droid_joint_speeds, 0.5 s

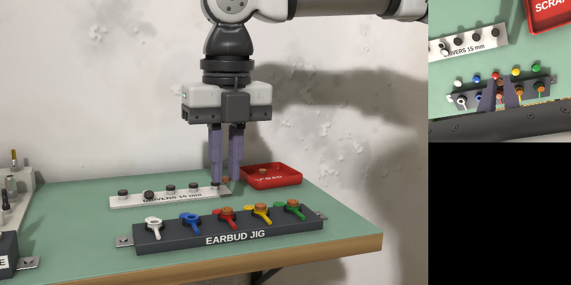R joints 52 104 -85 116 105 -87 78, 668 64 61, 0 1 -100, -23 -97 -1, 14. Torso joints 515. Camera 224 342 240, 83 -49 -25, -51 -86 0

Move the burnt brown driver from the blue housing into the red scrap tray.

[0.24, -0.08, -0.03, -0.28, -0.09, -0.08, -0.57, 0.91, -0.003]
